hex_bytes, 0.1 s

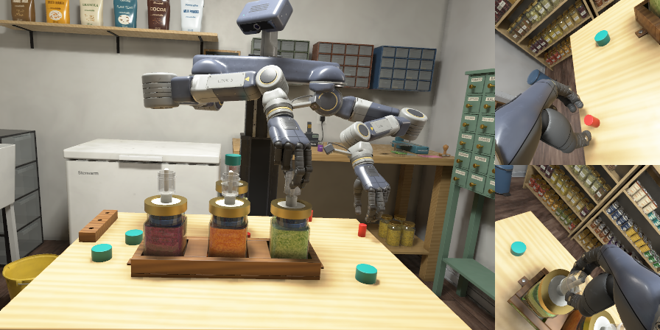R 107 169 704, 0 100 -3, 31 -3 -95, 26, tips 16 25 124, 24 67 125, 4 66 125, -11 43 56, -22 42 51. L 345 303 901, -2 100 0, -29 -1 96, 40, tips 15 -19 124, 23 -74 126, 6 -75 125, -10 -40 66, -21 -39 59. Base. Camera 1187, 1 19 98, 100 -5 0

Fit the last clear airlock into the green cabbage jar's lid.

80080382F800800800E1B80080080080080080080080080080080080080080080080080080080080080093E800800800800800800800800800800800800800800800800800800
